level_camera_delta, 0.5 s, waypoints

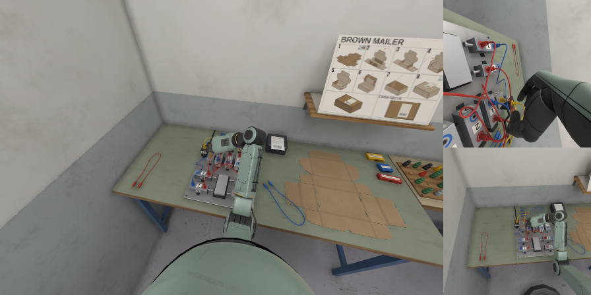R -7 605 574, -7 78 62, -99 0 -11, 14, tips 22 33 129, 23 80 130, 7 52 89, -13 49 80. Base. Head 7 46. Camera 755, 0 72 70, 100 0 0

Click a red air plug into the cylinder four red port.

R314510462466510500500t501499500i500500500m500500500r500500500 B500500500
